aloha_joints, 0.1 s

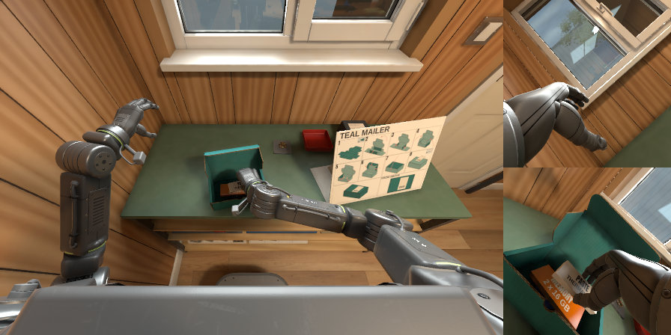R joints 35 26 -75 117 -7 -70 63, 449 32 114, 30 12 -94, 88 35 33, 27, tips 13 16 105, 18 56 105, 3 56 105, -10 52 102, -23 52 92. L joints 5 29 12 129 36 -52 3, 536 287 323, 70 -12 -71, -70 12 -71, 68, tips 13 1 104, 18 -79 105, 4 -79 106, -10 -79 102, -23 -80 90. Torso joints 755. Base. Head 0 54. Camera 125 0 656, 59 0 -81, 0 -100 0
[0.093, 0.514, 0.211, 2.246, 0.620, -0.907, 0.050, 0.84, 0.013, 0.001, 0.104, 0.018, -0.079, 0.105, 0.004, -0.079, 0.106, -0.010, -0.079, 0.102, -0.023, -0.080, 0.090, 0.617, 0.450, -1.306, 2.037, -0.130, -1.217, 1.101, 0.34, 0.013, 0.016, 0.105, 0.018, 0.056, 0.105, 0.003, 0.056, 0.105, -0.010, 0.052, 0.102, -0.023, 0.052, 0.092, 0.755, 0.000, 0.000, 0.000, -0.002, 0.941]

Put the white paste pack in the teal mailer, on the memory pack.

[0.092, 0.514, 0.211, 2.248, 0.621, -0.907, 0.050, 0.85, 0.013, 0.002, 0.105, 0.018, -0.080, 0.105, 0.004, -0.079, 0.106, -0.010, -0.079, 0.102, -0.023, -0.080, 0.090, 0.694, 0.328, -1.298, 1.823, 0.057, -1.207, 1.034, 0.16, 0.014, 0.049, 0.093, 0.017, 0.035, 0.097, 0.003, 0.047, 0.102, -0.010, 0.049, 0.101, -0.023, 0.052, 0.092, 0.755, 0.000, 0.000, 0.000, 0.000, 0.941]
